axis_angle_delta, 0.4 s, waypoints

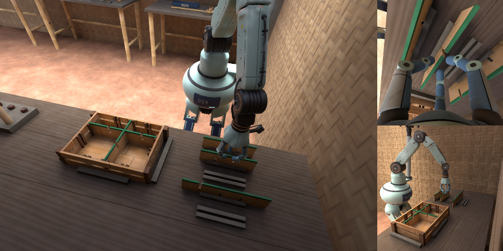R 431 138 860, 0 0 -100, 100 0 0, 27, tips 0 -21 146, 19 11 146, -19 11 146. Base. Camera 879 41 1421, -70 -11 -71, -21 97 6

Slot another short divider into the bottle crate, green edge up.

position: 0.0 -0.1 -1.7; rotation: 0.27 -0.95 -0.17 0.1; gripper: 1.3; thumb: 0.0 0.8 0.0; index: -0.6 -0.4 0.0; middle: 0.6 -0.4 0.0
